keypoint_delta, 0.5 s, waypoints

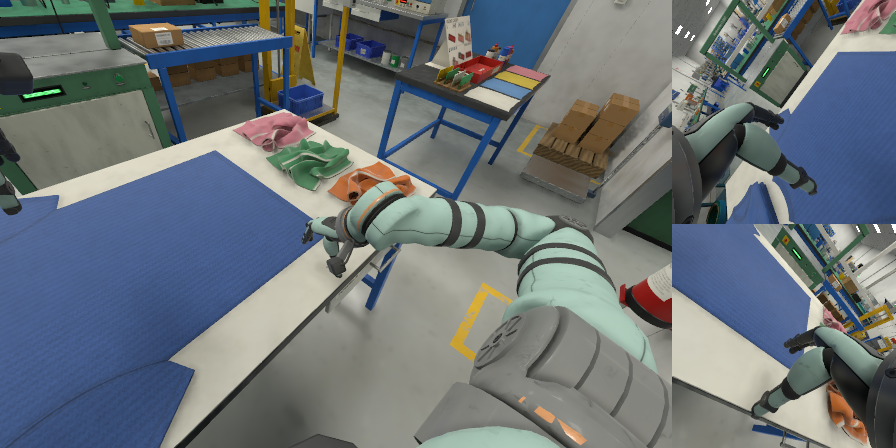R 23 423 333, 0 100 0, -64 0 77, 81, tips 13 -10 103, 18 89 104, 3 90 105. L -322 213 240, 0 100 0, 64 0 -77, 81, tips 13 10 103, 18 -89 104, 3 -90 105. Base. Head -40 37. Camera 1320, 8 71 70, 99 -12 0

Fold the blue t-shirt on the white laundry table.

R501501501 L501500502 B540365565
